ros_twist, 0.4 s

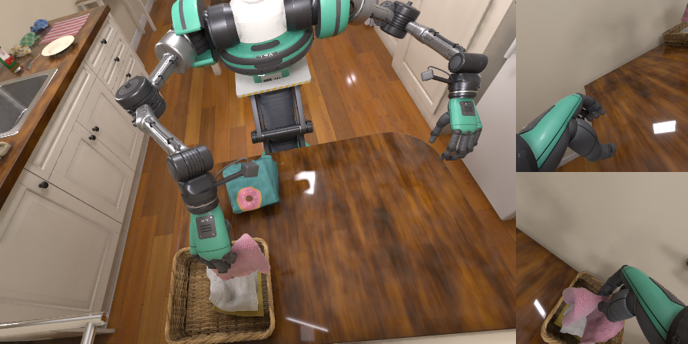R 687 -140 1030, 0 0 -100, 100 2 0, 4, tips 6 38 123, 17 54 125, 4 60 127, -13 52 122, -27 52 109. L 428 436 900, 15 -25 -96, -99 3 -17, 57, tips 15 -11 124, 21 -82 125, 4 -83 126, -13 -83 121, -28 -85 109. Base. Camera 853 16 1556, -56 -13 -82, 7 98 -20

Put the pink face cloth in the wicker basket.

right_twist: {linear: {x: 0.032, y: -0.059, z: -0.011}, angular: {x: 0.01, y: 0.01, z: -0.08}}
right_gripper: {position: 0.000}
right_thumb: {thumb_x: 0.000, thumb_y: 0.000, thumb_z: 0.000}
right_index: {index_x: 0.000, index_y: 0.000, index_z: 0.000}
right_middle: {middle_x: 0.000, middle_y: 0.000, middle_z: 0.000}
right_ring: {ring_x: 0.000, ring_y: 0.000, ring_z: 0.000}
right_little: {little_x: 0.000, little_y: 0.000, little_z: 0.000}
left_twist: {linear: {x: 0.000, y: 0.000, z: 0.000}, angular: {x: 0.00, y: 0.00, z: 0.00}}
left_gripper: {position: 0.057}
left_thumb: {thumb_x: 0.000, thumb_y: 0.000, thumb_z: 0.000}
left_index: {index_x: 0.000, index_y: 0.000, index_z: 0.000}
left_middle: {middle_x: 0.000, middle_y: 0.000, middle_z: 0.000}
left_ring: {ring_x: 0.000, ring_y: 0.000, ring_z: 0.000}
left_little: {little_x: 0.000, little_y: 0.000, little_z: 0.000}
cmd_vel: {linear: {x: 0.000, y: 0.000}, angular: {z: 0.000}}
